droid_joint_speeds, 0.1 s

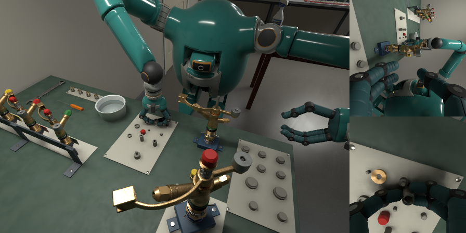R joints 141 44 -129 112 -67 43 145, 434 -87 12, -1 0 -100, -35 94 0, 10, tips 0 -16 130, 12 10 131, -12 13 131. L joints 46 95 -27 84 -15 85 -98, 450 332 200, -3 -94 -34, -9 -34 94, 30, tips 0 24 145, 12 -23 146, -12 -23 146. Torso joints 412. Base. Camera 881 174 537, -67 -27 -69, -39 92 2

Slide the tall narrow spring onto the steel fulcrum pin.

[0.00, 0.00, 0.00, 0.00, 0.00, 0.00, 0.00, 0.92, 0.000, 0.000, 0.000, 0.000, -0.013, 0.001, 0.000, 0.000, 0.000, 0.00, 0.00, 0.00, 0.00, 0.00, 0.00, 0.00, 0.76, 0.000, 0.000, 0.000, 0.000, 0.000, 0.000, 0.000, 0.000, 0.000, 0.000, 0.000, 0.000, 0.00]
